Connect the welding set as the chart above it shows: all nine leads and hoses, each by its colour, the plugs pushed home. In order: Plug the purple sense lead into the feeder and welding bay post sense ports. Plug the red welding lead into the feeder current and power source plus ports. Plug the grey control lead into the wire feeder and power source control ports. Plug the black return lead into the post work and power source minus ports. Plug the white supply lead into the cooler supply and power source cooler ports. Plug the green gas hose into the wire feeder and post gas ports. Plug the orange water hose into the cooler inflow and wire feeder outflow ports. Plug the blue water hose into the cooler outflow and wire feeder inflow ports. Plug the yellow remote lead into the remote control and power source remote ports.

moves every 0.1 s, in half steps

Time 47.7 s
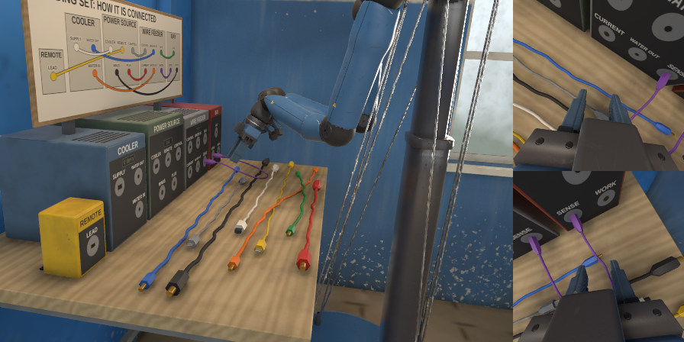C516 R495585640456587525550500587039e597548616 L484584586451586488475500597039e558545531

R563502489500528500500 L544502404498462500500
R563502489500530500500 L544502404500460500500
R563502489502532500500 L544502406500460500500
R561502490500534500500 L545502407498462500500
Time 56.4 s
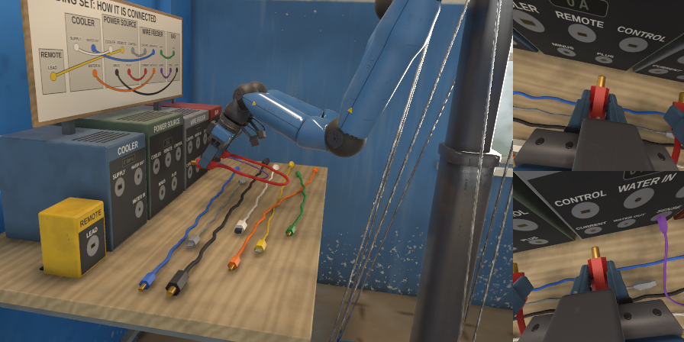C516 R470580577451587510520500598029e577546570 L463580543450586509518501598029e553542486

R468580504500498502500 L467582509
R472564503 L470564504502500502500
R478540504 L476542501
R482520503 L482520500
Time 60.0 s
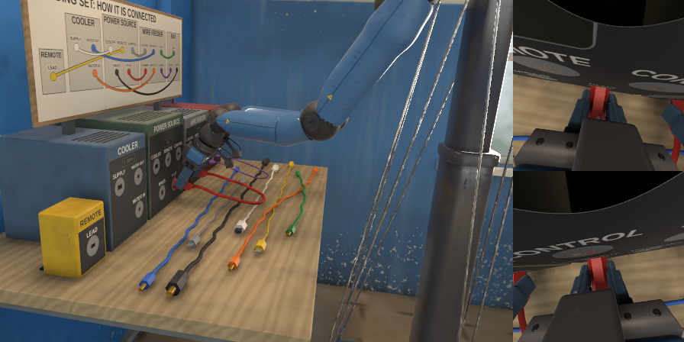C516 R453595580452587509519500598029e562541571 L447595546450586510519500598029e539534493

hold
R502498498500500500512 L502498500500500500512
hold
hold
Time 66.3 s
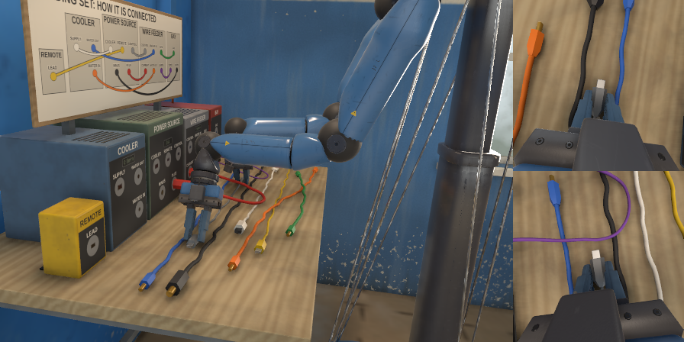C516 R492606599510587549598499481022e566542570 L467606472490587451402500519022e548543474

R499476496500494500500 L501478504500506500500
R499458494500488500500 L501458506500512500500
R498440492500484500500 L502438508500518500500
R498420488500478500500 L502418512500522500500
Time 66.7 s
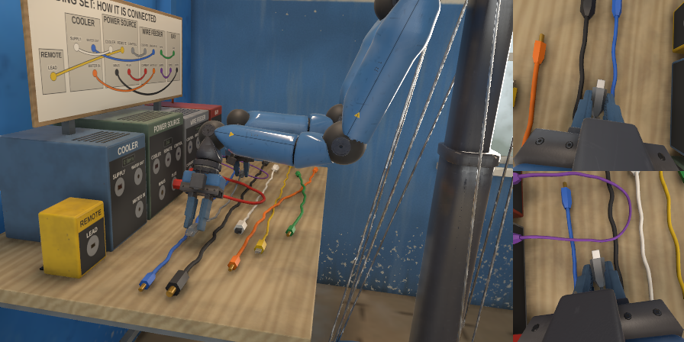C516 R492599598507587549599500488022e569544569 L467599473487587452404500527022e551544474

R499404486500472500500 L505406517500526500500
R509404482500470500500 L517406523498530500500
R518410478500468500500 L529412531498532500500
R532424475502466500500 L545424540498534502500
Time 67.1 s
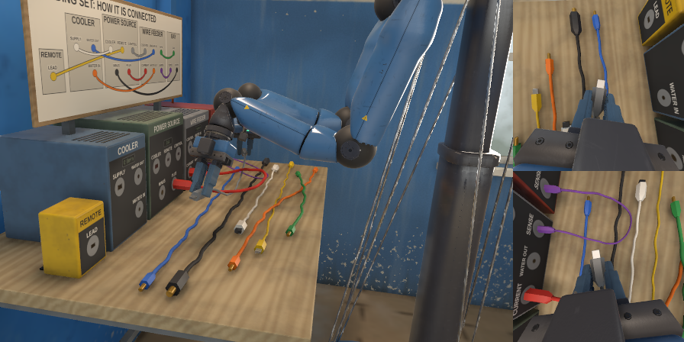C516 R493576593494587549599500513022e575545568 L471576478475586456413499549022e557545473

R543438471502464500500 L558436548499536504500
R553448469500464500500 L569448552499534504500
R553456471500466500500 L572458555500534502500
R537462472500466498500 L555462561500536502500
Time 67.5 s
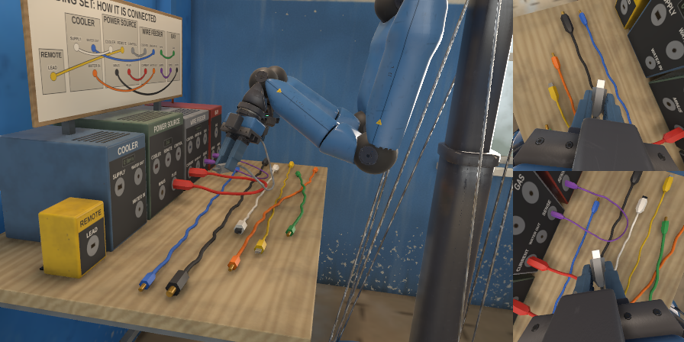C516 R504564587480586546592500540022e588548568 L485564490461585465430497571022e568548471

R514466477500466498500 L532468567500534502500
R480482483500466500500 L499484576500534500500
R453500489500464500500 L471500581500536498500
R444512493500464500500 L463510581500536498500
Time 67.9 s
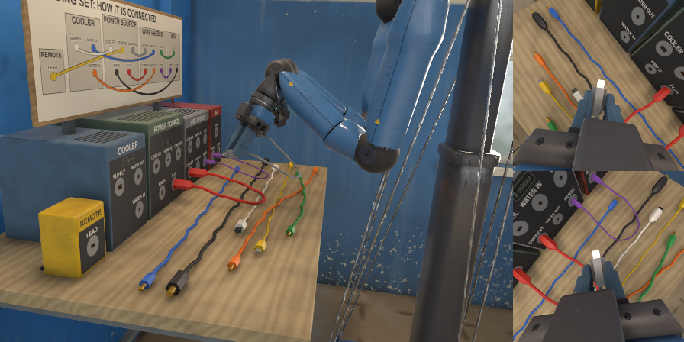C516 R504560583470587540580500560022e589548568 L487560504453585475448497586022e567547473

R445514490500466500500 L463514581502534498500
R449514490500466500500 L465514580502534498500
R449514490498464500500 L467514580500536498500
R449514490498464502500 L469514580500536498500
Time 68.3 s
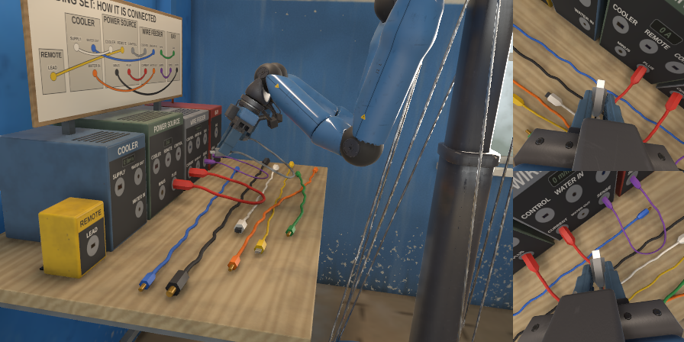C516 R491563581461587531561499580022e585548569 L479563521450586487473498596022e561545480

R449512490500464502500 L467514580500536498500
R449514488500464500500 L465514580500536500500
R447514490500466500500 L463516581500534500500
R441516491500466500500 L459518580500534498500
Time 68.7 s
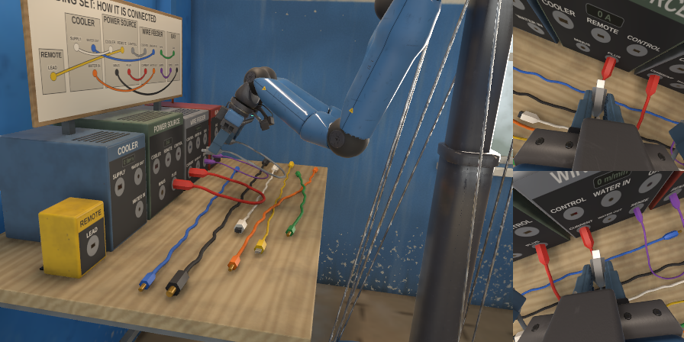C516 R479566578454587518536500593022e579547569 L471566539449586500500500600022e554542488

R436520494500470502500 L453520572500532498500
R437524502500482502500 L446522547502518500500
R444524507500492500500 L445524523502506500500
R458518506 L457518510
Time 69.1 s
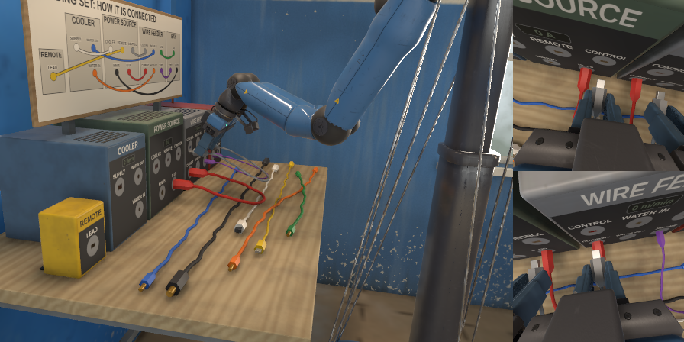C516 R464572578451587510518499598022e570544570 L458572553451587509518500598022e545536494

R476510505 L474510503
R492502502 L490504500
R500498500 L500500498
hold
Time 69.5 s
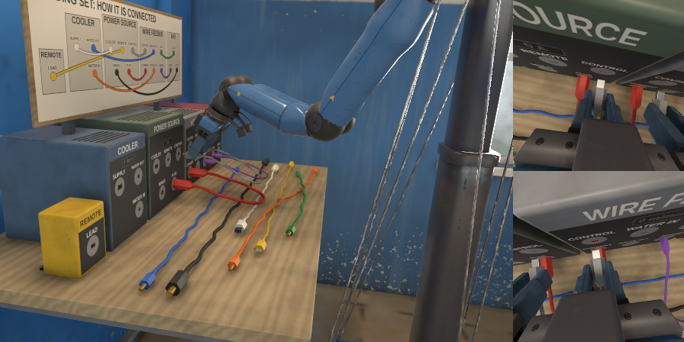C516 R461574579451587510518500598022e567543571 L455573554451587510518499598022e543535495

hold
hold
R490500502 L492500502498502500500
R482498503 L484500503498504500500
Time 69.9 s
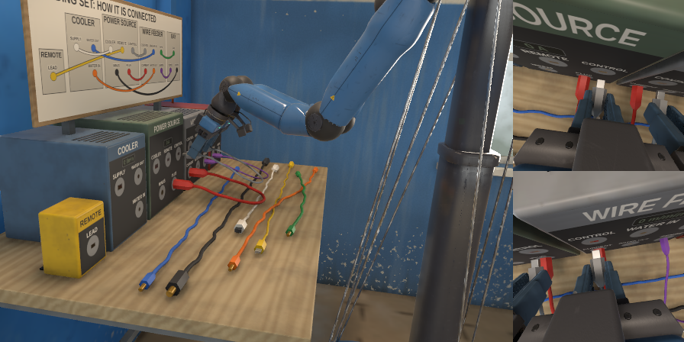C516 R460574579451586510518499598022e566543571 L454573554451587509519500598022e542535496

R482498503 L484498503
R486498503 L486500503
R490500502 L490500502
R492498502 L492500502
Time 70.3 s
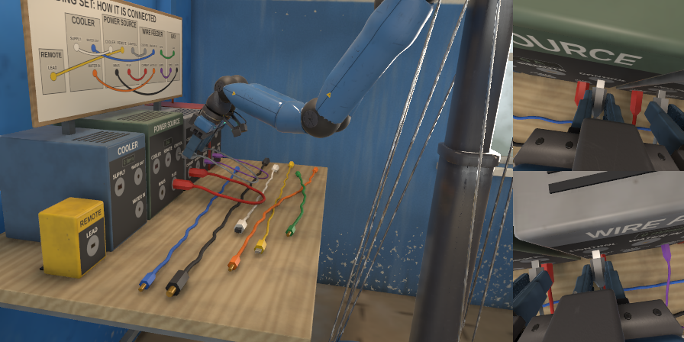C516 R456574580451587510518499598022e563541571 L451574554451587510520500598022e540533497

R490500502 L490500502
R486502503 L486502503
R481500506 L480502504
R473500507 L474502505
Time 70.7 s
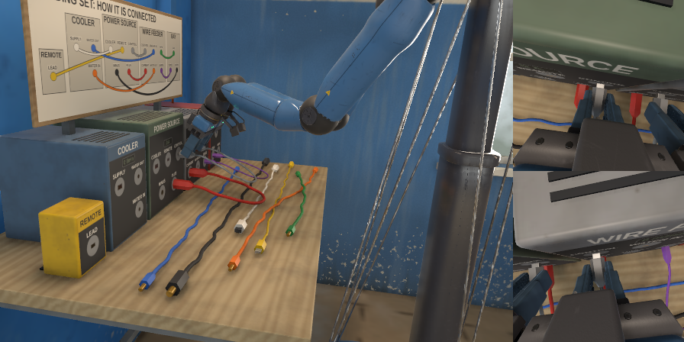C516 R455574580451587509518499598022e561540571 L449573555451587510520500598022e538532498

R465500507 L467502507
R453502509 L455502509500500502500
R445502513 L451502510
R443500513 L443502511
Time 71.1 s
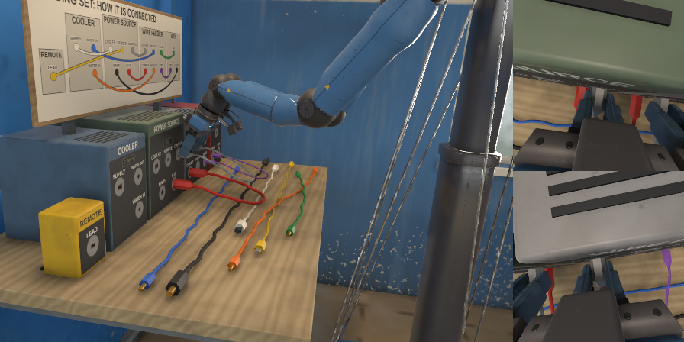C516 R453573580453588509518499598022e556538572 L448573555453588509520501598022e534528500

R443500513 L443502511
R447502512 L447502511
R465502509 L465502507
R483502505 L482502504
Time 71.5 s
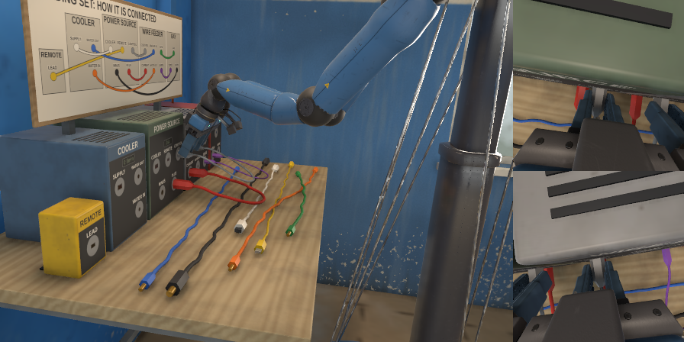C516 R453573581454588509518499598022e556538572 L448573555454588508520501598022e534528500

R496500501 L496502501
R504500499 L504502499
R504500499501500506500 L504500497
L502500498
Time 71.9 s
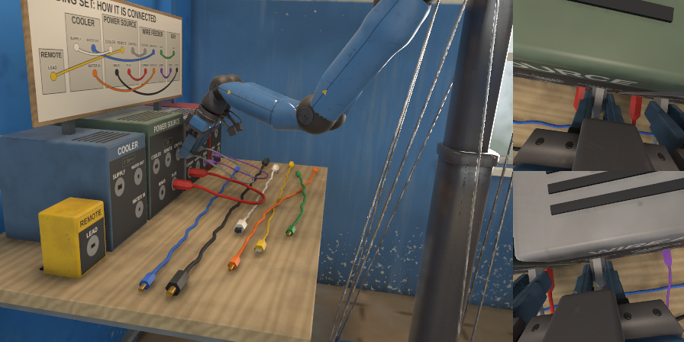C516 R453574580451587510519499598022e560540571 L448574555451587510520500598022e537532498

hold
hold
R502498500 B500500500
hold
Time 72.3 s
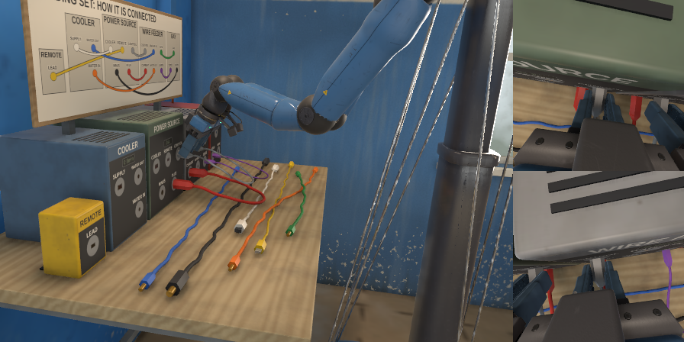C516 R453574580451587510519499598022e560540571 L448574555451587509520501598022e538532498

hold
hold
R502498500500500500513 L504500497500500500513
hold
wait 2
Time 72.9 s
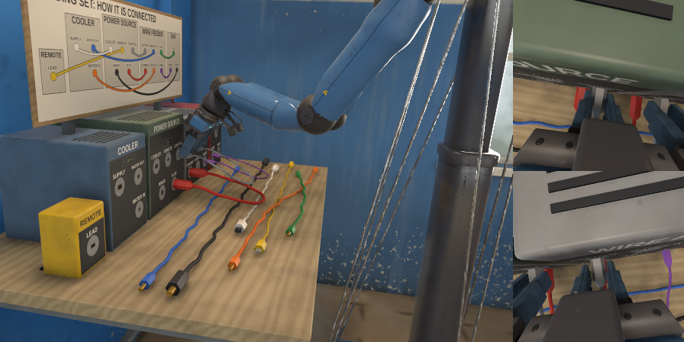C516 R453574581451587510518499598028e560540571 L448574555451587510520501598022e538532498

hold
L502498500
hold
hold
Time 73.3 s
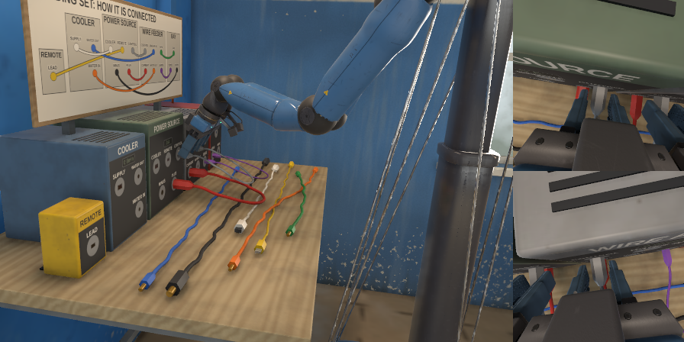C516 R454574580451587510518499598035e560540571 L448574554451587509520501598035e538532498

R506492499 L506492499
R516482497 L514482497
R528468499500502500500 L525466491500498500500
R537458503500506500504 L533456479500494500504
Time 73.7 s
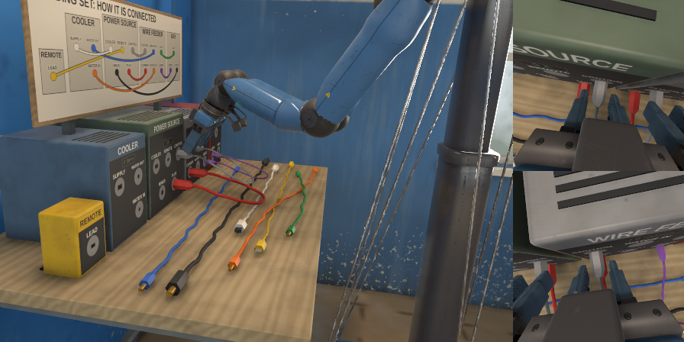C516 R458568580451587510520499598035e562541571 L452568553451587509519501598035e540533497

R545466524500516500500 L531466451500484500500
R548482546500526500500 L524486424500474500500
R546502558500530500500 L516504413500470500500
R540514559500530500500 L509516413500468500500
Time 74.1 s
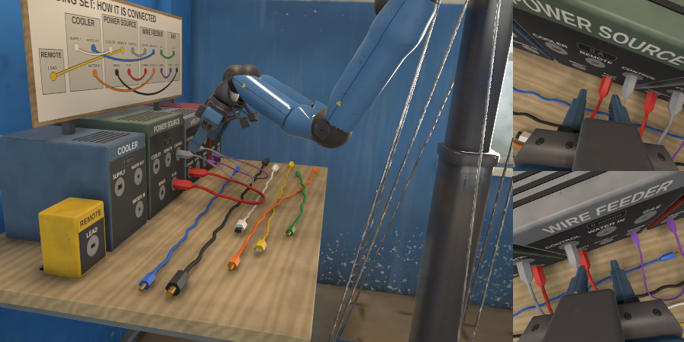C516 R467565589453586518535500594039e569544572 L457565539450586501503500600039e545538490

R536518558500528500500 L508520415500470500500
R535520554500528500500 L507520419498472500500
R535518552500528500500 L507520423498472500500
R534518550500526500500 L508518425500472500500
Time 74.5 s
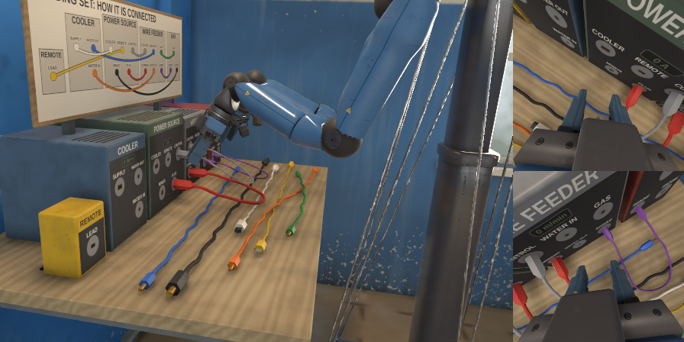C516 R476570603459587528557500582039e574545573 L459571519451586489478500598039e550542483

R533518553502526500500 L510518425500472500500
R533520553502528500500 L507518423500472500500
R535520552500528500500 L506520425500472500500
R535520552500526500500 L508520425500472500500
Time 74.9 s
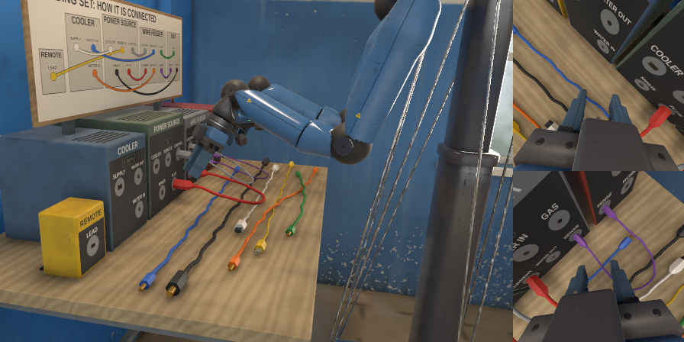C516 R482574613465586536571500570039e577546575 L460574504454587480460500592039e554544477

R534520550500526500500 L508518425498474500500
R534520550500526500500 L508518425498474500500
R535518552500526500500 L508518425500472500500
R532518551500526500500 L510520425500472500500
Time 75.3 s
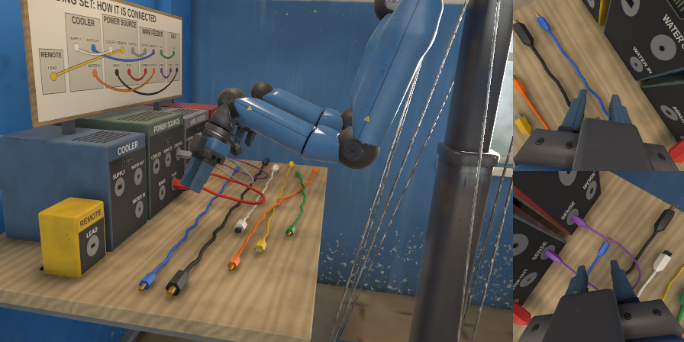C516 R491579626473587542585500553039e580546576 L462579485460587470439500580039e557546473

R532520551500526500500 L510520425500472500500
R535518552500528500500 L508518425500472500500
R534518550500528500500 L508518425500474500500
R534518550500526500500 L508518425498474500500
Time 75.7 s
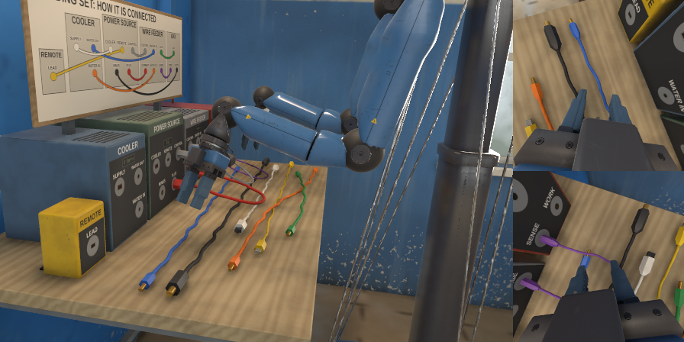C516 R497583636482587546593500536039e580546578 L464583470466587463426500567039e559546469

R534518550502526500500 L508518427498472500500
R535520552502526500500 L508518427500472500500
R534520550500526500500 L508518425500474500500
R534518550500526500500 L508518425500474500500
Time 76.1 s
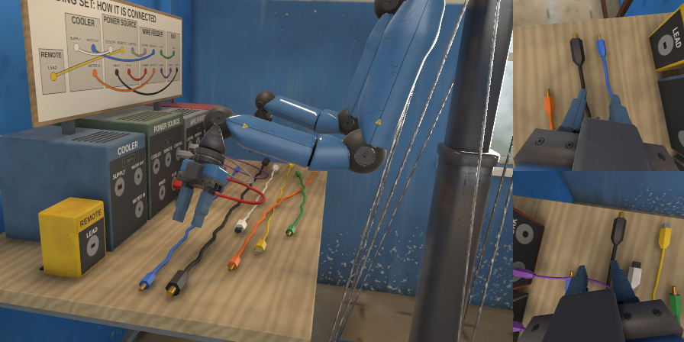C516 R505588648491587549599500517039e579546580 L466587454475587457413500550039e559547467

R532518551500526500500 L508518427500472500500
R532518549500526500500 L508518427500472500500
R531516545500524500500 L507516433498476500500
R526514540500520500500 L507514444498480500500
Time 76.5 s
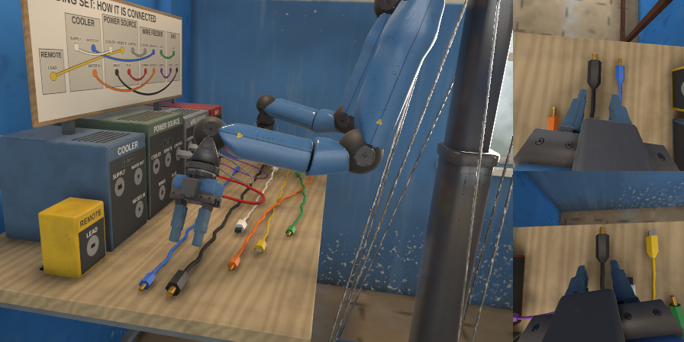C516 R512592660502587550600500495039e577545584 L468592436485586452404500530039e557546464

R520510529500516500500 L506510458500484500500
R514506518500510500500 L505506473500490500500
R506502509 L502502487
R502500502500502500500
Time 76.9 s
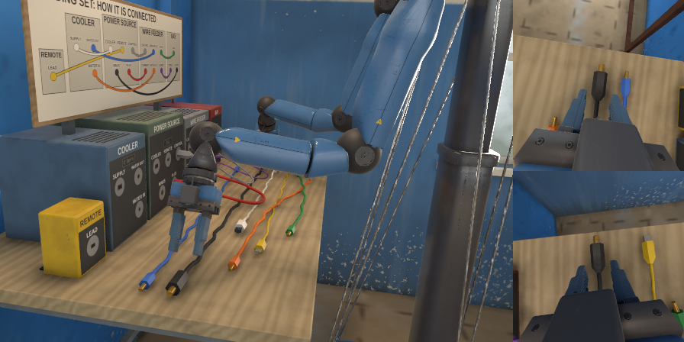C516 R515593664505587549599500489039e576544587 L469593431488587451403500523039e556546463

hold
R500500500 L500500500
hold
R501506506502502498500 L499506494500498500500
R501514514502504498500 L497514486
